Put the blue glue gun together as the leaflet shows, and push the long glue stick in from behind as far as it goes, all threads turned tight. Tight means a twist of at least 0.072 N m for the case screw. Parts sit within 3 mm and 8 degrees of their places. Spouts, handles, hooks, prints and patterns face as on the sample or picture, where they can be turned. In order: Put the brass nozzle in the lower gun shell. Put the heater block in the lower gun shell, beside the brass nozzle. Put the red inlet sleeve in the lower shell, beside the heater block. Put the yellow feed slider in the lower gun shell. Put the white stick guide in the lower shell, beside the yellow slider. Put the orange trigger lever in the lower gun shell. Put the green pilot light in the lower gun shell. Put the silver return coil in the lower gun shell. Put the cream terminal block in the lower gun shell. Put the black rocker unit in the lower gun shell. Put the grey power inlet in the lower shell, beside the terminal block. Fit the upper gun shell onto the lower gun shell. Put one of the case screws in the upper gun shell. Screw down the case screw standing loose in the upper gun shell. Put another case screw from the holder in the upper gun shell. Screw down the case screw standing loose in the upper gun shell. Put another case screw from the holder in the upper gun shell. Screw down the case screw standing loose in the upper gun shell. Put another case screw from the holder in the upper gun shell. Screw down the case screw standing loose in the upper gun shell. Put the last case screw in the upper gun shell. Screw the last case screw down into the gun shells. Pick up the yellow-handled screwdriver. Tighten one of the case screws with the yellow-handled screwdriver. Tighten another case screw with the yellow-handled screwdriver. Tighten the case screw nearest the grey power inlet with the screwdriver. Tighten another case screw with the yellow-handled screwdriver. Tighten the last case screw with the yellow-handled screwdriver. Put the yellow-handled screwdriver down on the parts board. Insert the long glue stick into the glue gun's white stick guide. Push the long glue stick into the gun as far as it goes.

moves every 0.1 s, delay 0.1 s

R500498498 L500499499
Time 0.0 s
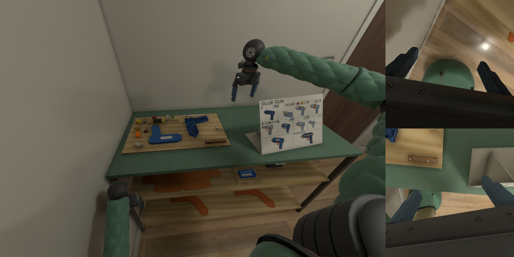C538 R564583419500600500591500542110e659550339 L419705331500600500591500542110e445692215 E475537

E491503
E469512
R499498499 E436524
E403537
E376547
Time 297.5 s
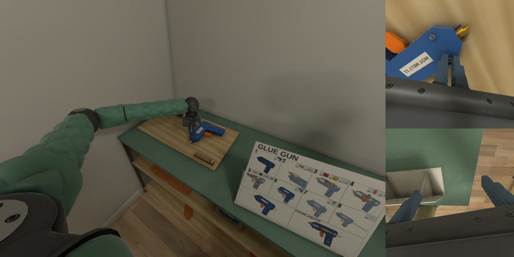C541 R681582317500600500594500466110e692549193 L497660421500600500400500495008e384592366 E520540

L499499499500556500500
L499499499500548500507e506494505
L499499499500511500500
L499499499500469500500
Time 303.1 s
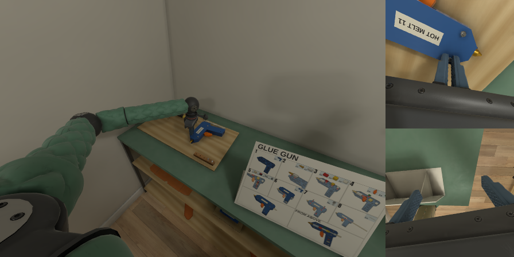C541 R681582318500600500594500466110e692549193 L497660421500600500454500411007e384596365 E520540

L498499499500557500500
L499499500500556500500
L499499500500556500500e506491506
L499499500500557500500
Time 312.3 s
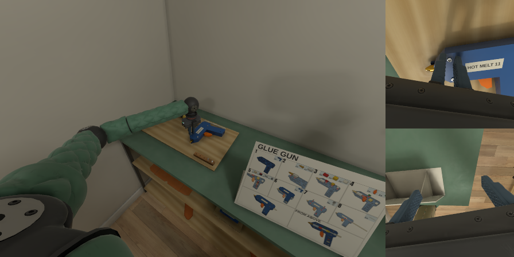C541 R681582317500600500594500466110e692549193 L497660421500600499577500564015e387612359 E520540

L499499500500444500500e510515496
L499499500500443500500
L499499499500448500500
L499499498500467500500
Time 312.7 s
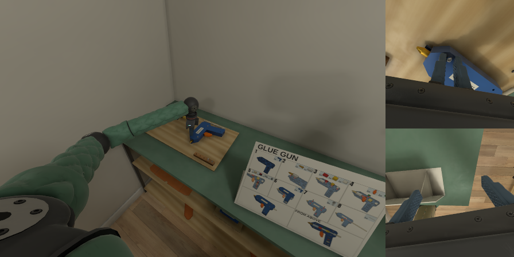C541 R681582317500600500594500466110e692549193 L497660422500600500504500600015e389619357 E520540

L499498499501488500500
L498499500
hold
hold
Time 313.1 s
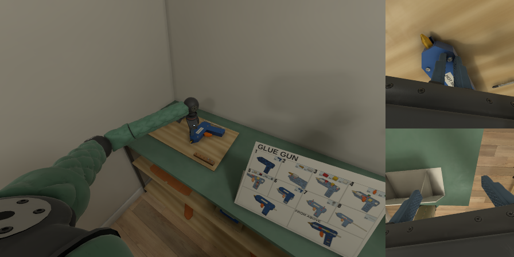C541 R681582317500600500594500466110e692549193 L497660421500600500474500597015e390622355 E520540

hold
L499499499500500500492
hold
hold
hold
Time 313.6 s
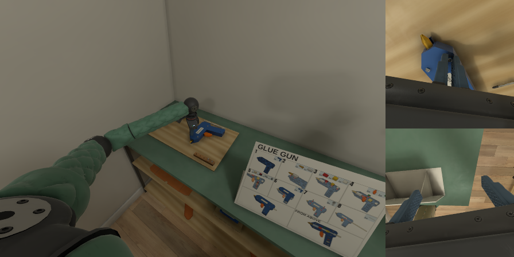C541 R681582317500600500594500466110e692549193 L497660421500600500475500597008e390622355 E520540

L499498500500512500500
L499498500500534500497e501488508
L499499500500550500500
L499499499500555500500
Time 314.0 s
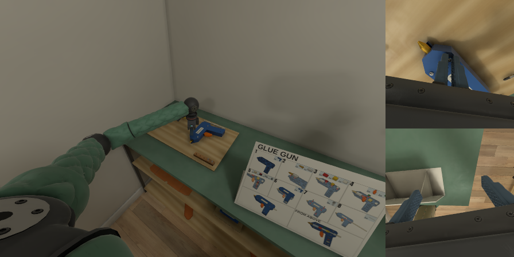C541 R681582317500600500594500466110e692549193 L497660422500600500507500600007e389620356 E520540

L499499499500555500500
L499499499500556500500e500484509
L499499499500556500500
L499499499499556500500
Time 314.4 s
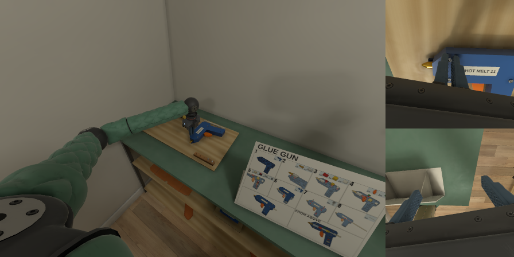C541 R681582318500600500594500466110e692549193 L497660422500600500577500563007e387613359 E520540

L499499499499557500500
L498499500500556500500
L498499500500556500500e502487507
L498499500500555500500
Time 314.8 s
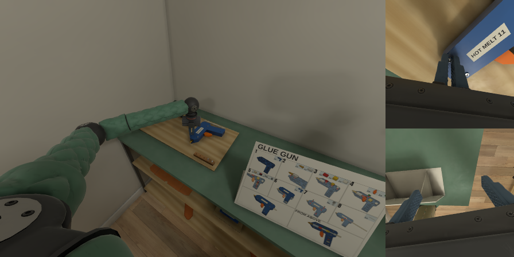C541 R681582318500600500594500466110e692549193 L497660421500600500599500486007e386608361 E520540

L499498499500556500500
L499499499500556500500
L499499499500556500500e504490506
L499499500500556500500
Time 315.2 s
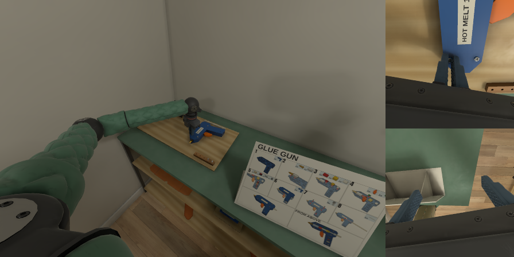C541 R681582317500600500594500466110e692549193 L497660421500600500556500417007e385602363 E520540

L499499500500555500500
L499499499500555500500
L499499499500556500500e504490506
L499499499500556500500
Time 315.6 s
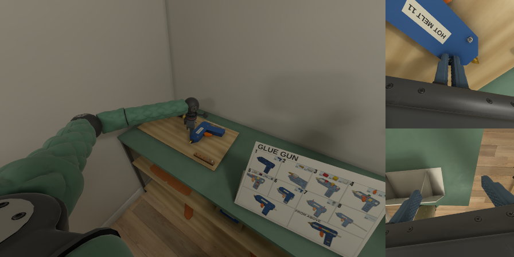C541 R681582317500600500594500466110e692549193 L497660421500600500478500402007e384598364 E520540

L498499500500543500500
L498499500500521500500
hold
L499499499
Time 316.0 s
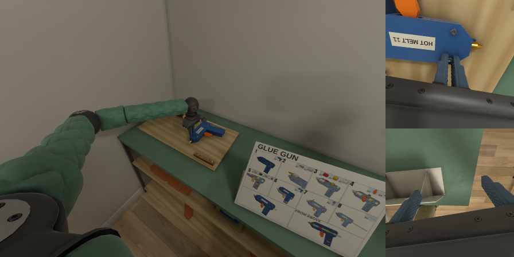C541 R681582317500600500594500466110e692549193 L497660422499600500434500425008e384594365 E520540

hold
L499499499500504500500
L499499499500510500500
L499499499500511500500
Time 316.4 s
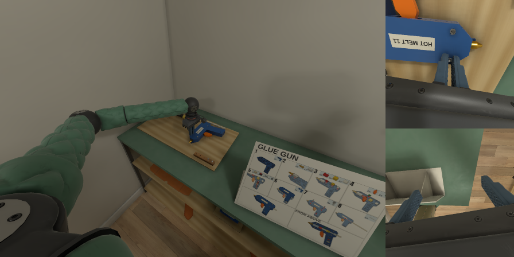C541 R681582317500600500594500466110e692549193 L497660421499600500431500428008e384594365 E520540

hold
L499499499500502499500
hold
hold
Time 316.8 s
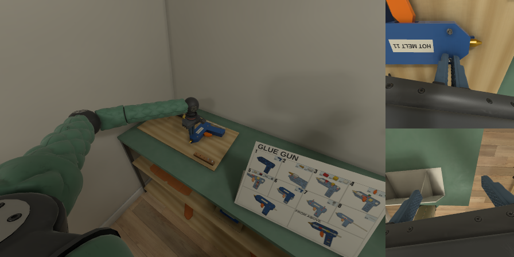C541 R681582317500600500594500466110e692549193 L497660421500600500426500433007e384594365 E520540

L499499499500500500508
hold
hold
hold
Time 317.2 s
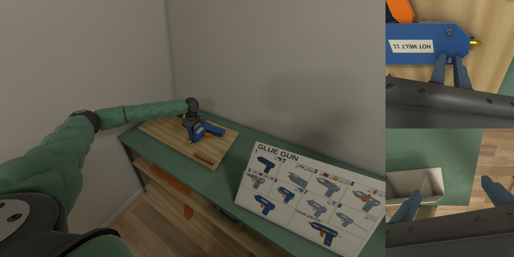C541 R681582317500600500594500466110e692549193 L497660421500600500426500433015e384594365 E520540

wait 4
L499498500500489500500
L499498500500468500500
L499498499500452500500e506508500
L499498499500448500500
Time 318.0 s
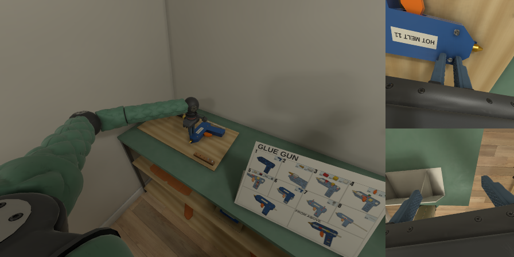C541 R681582317500600500594500466110e692549193 L497660421500600500450500414015e384595365 E520540

L499498500500448500500
L499499499500447500500
L499498500500447500500e506510499
L498499499500447500500
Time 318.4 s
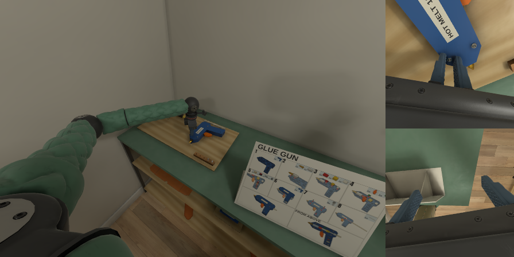C541 R681582317500600500594500466110e692549193 L497660421500600500525500403015e385599364 E520540

L499499499500459500500
L499499499500480500500
hold
hold
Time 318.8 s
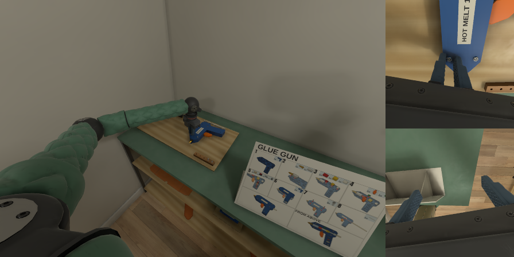C541 R681582317500600500594500466110e692549193 L497660421500600500566500425015e385602363 E520540

hold
L499490499
L500481497500499500500
L503481490500494500500
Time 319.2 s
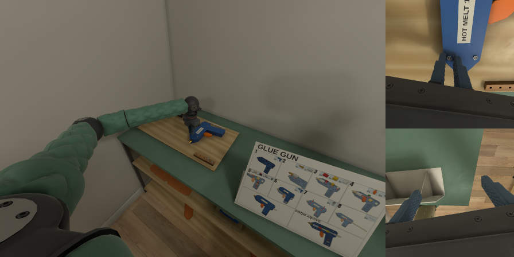C541 R681582317500600500594500466110e692549193 L497657421499600500566500425015e385602363 E520540

L507489482500489499500
L511494476500485499500
L512498472500483500503e508507501
L513500471500483500500e509507502
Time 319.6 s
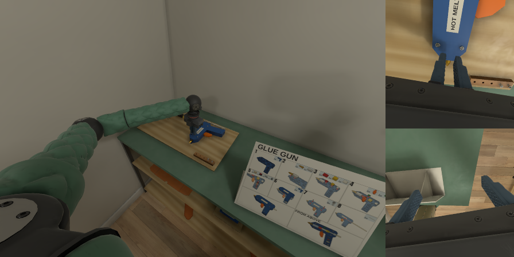C541 R681582317500600500594500466110e692549193 L501653413500600500578500438015e385602363 E520540

L513499472500483500500
L512499471500483500500
L512499471500483500500
L512500471500482500500
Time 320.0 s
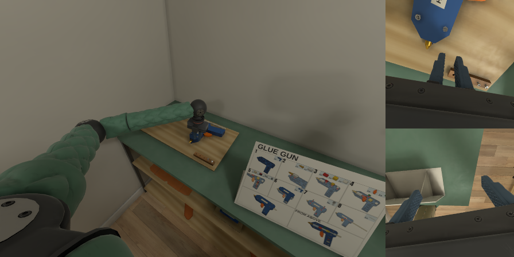C541 R681582318500600500594500466110e692549193 L507653401500600500592500460018e386605363 E520540

L513500472500482500500
L513499471500482499500
L512499471499483499500
L512500471499483500500
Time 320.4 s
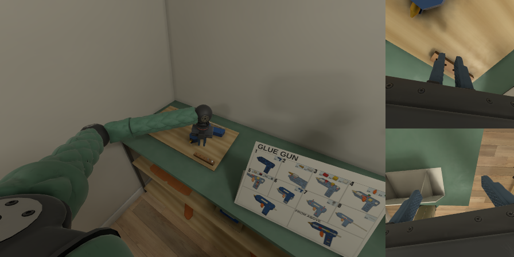C541 R681582318500600500594500466110e692549193 L513654389500600500599500485018e390610362 E520540

L513499471500482500500
L513500471500483500500
L511500474500484500500
L508501480500488500500
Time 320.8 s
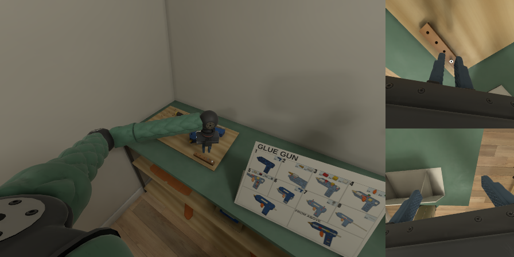C541 R681582318500600500594500466110e692549193 L519654377500600500599500511018e394616361 E520540

L504501488500493500500e508505500
L500501496e504501501
L499500499e503500502
hold
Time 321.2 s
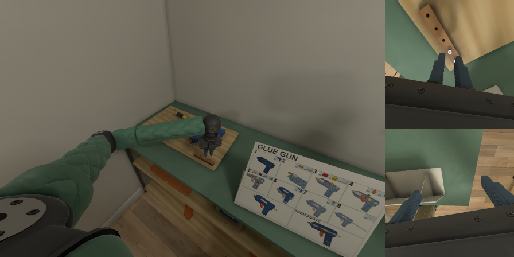C540 R681582318500600500594500466110e692549193 L520655373500600500598500520018e396619360 E520540

hold
L499504499
L499511499500500499497
L499515500
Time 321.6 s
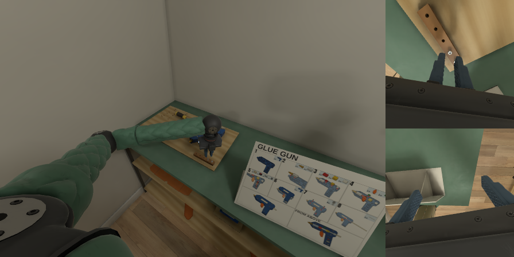C541 R681582318500600500594500466110e692549193 L521657373500600500598500520018e396619360 E520540

L499516500500500500500
L499512499
L499508499
hold
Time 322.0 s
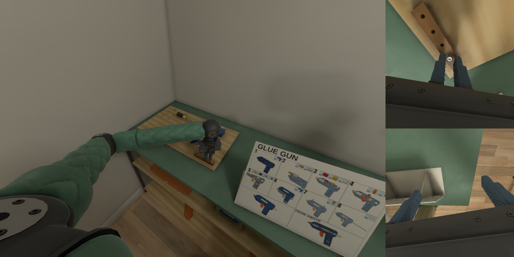C541 R681582318500600500594500466110e692549193 L521663373500600500598500520015e396621359 E520540

hold
hold
L499499499500500500491
hold
hold
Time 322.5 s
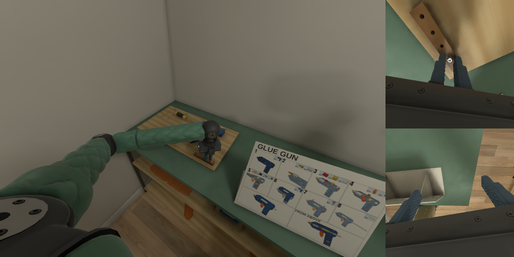C540 R681582318500600500594500466110e692549193 L521663373500600500598500520015e396622359 E520540

L499499500
hold
L499499500500500500497
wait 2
L499491499
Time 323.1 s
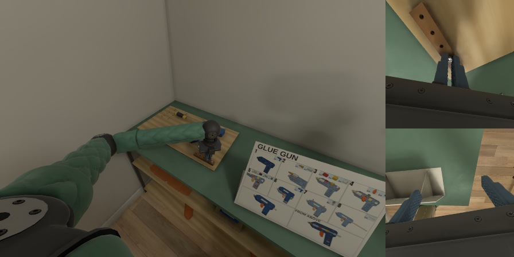C540 R681582318500600500594500466110e692549193 L521663373500600500598500520008e396622359 E520540

L498481500
L498473503
L498470509500499499500
L498479525500497500500
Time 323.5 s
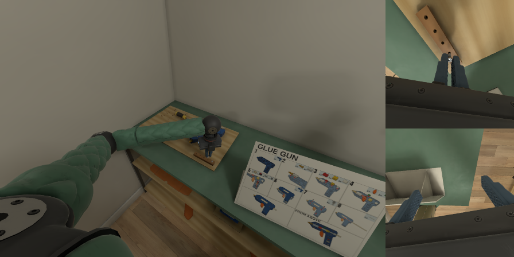C541 R681582318500600500594500466110e692549193 L520655374500600500598500520008e396619360 E520540

L497492542500495500500e507490508
L496498550500494500500e507490508
L495498551500494500500
L496499549501495500500
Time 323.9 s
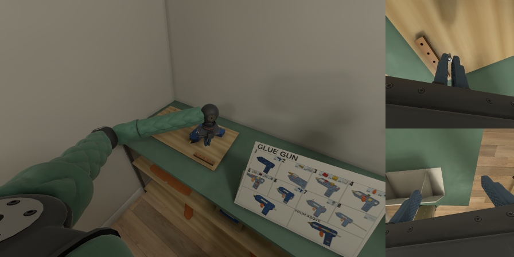C541 R681582318500600500594500466110e692549193 L519652392500600499596500527008e397615363 E520540

L496499549501495500500
L496498549501495499500
L496498550501495499500
L496499549501494500500e519492510
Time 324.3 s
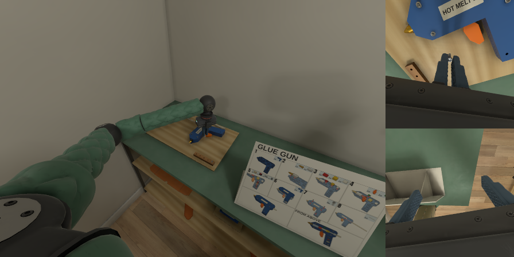C541 R681582317500600500594500466110e692549193 L518652414500600499594500534008e401612365 E520540

L496499550500494500500e521491511
L496499549500495500500e523492511
L496499549501495500500
L496498545501495500500
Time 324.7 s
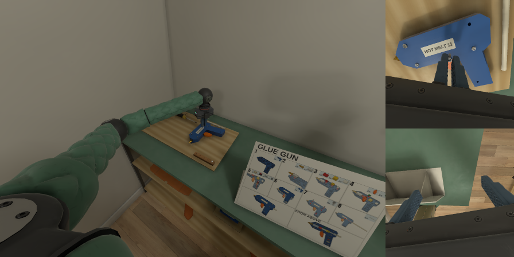C541 R681582317500600500594500466110e692549193 L516652435500600499591500542008e408608369 E520540

L497499538501496500500
L497503522501497500500
L498506506
L498504500
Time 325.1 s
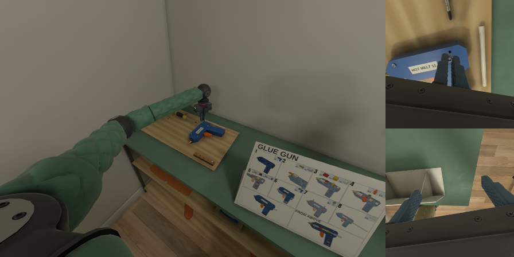C541 R681582317500600500594500466110e692549192 L515653448500600499588500547008e414606372 E520540

hold
hold
hold
L500500499
L499503499
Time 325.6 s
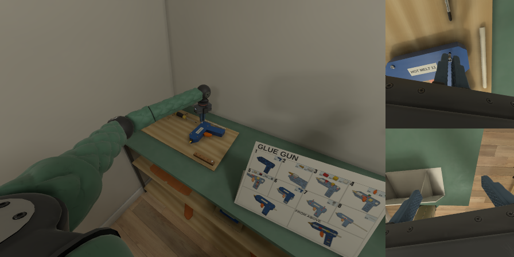C541 R681582317500600500594500466110e692549193 L515654449500600500588500547008e415607372 E520540

L499504499
L499505499
L499504499
L499504499
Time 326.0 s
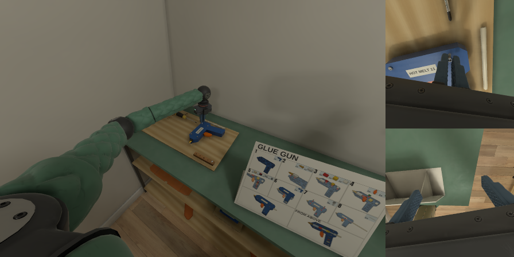C541 R681582317500600500594500466110e692549193 L516656448500600500588500547008e415608371 E520540

L499504499
L499504499
L498502500
hold
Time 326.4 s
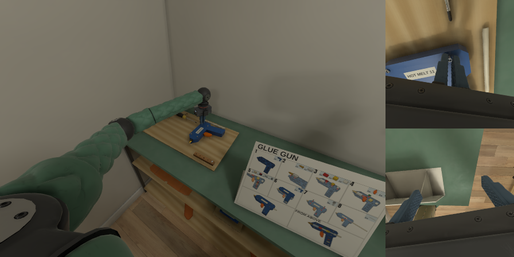C541 R681582317500600500594500466110e692549193 L516659448500600500588500547008e415609371 E520540

L499499499
hold
hold
L499498500500500500507
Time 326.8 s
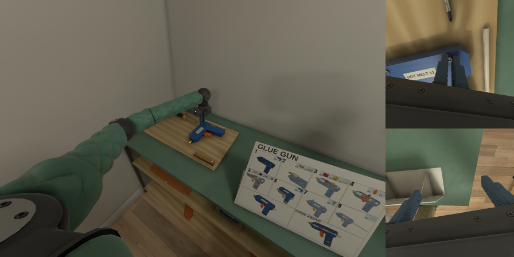C541 R681582317500600500594500466110e692549193 L516659448500600500588500547008e415609371 E520540

hold
hold
hold
L498499499500491500500
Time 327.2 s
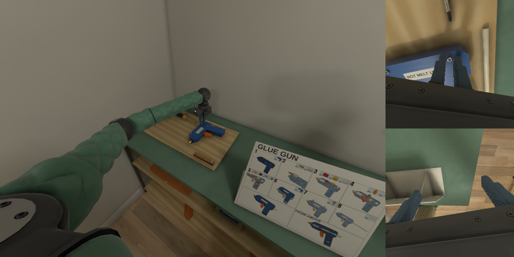C541 R681582317500600500594500466110e692549193 L516659448500600500588500547015e415609371 E520540

L498499499500473500500e508505499
L499500499501458500500
L500499499501452500500
L499500499500451500500e513512497
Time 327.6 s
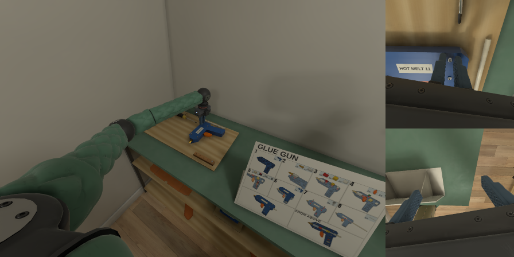C541 R681582317500600500594500466110e692549193 L515659448500600500567500574015e416611370 E520540

L499499499500451499500
L499499499500451500500
L499499499500452500500e514512496
L499498500500461500500
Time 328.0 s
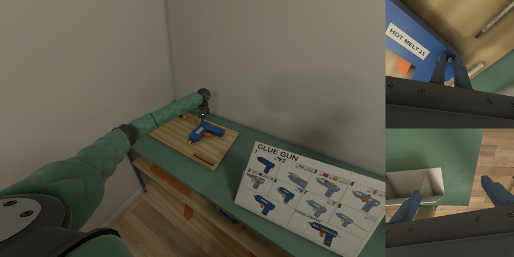C541 R681582317500600500594500466110e692549193 L516660448500600500501500600015e418617368 E520540

L499499499500480500500
hold
hold
L499498500501524500492
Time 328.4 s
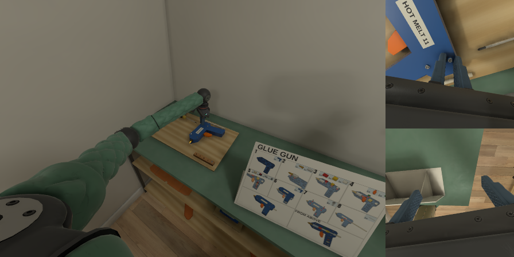C541 R681582317500600500594500466110e692549193 L516660448500600500466500594015e419620367 E520540

L499498500500546500500
L498498500500556500500e499484508
L499499499500556499500
L498499499500556499500
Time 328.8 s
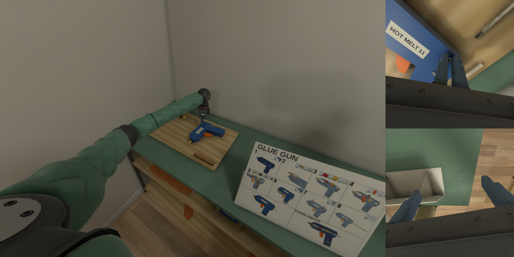C541 R681582317500600500594500466110e692549193 L516660448500600500518500598008e417615369 E520540

L499499499500555500497e502486507
L499499499500557500500
L499499499500557500500
L498499499500556500500
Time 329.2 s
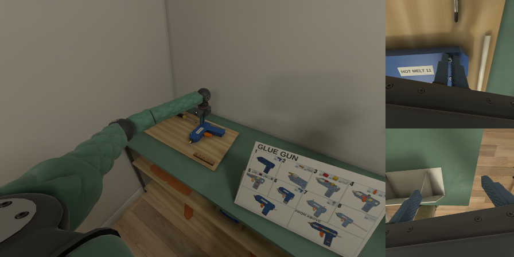C541 R681582317500600500594500466110e692549193 L516659448500600500585500553008e415609371 E520540

L499499499500556500500e504487506
L499499499500556500500
L499499499500556500500
L499499499500556500500
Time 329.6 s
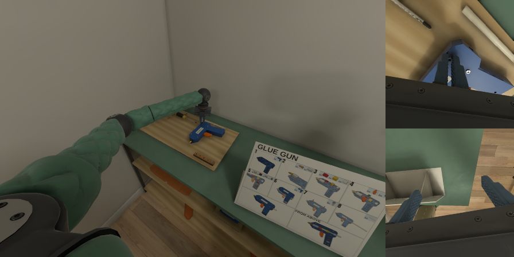C541 R681582317500600500594500466110e692549193 L516660448500600500596500473007e413604373 E520540

L498499500500556500500e507490506
L498499500500556500500
L498499500500555500500
L499499499500556500500e507490505
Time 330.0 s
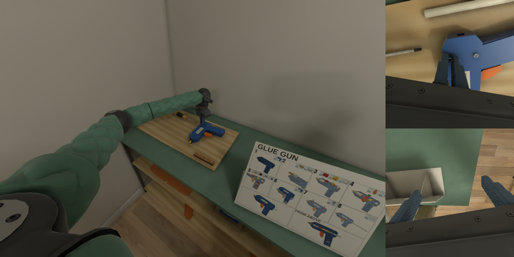C541 R681582317500600500594500466110e692549193 L516659448500600500546500411007e412599374 E520540

L499499499500555500500
L499499499500555500500
L499499499500557500500
L499499499500557500500
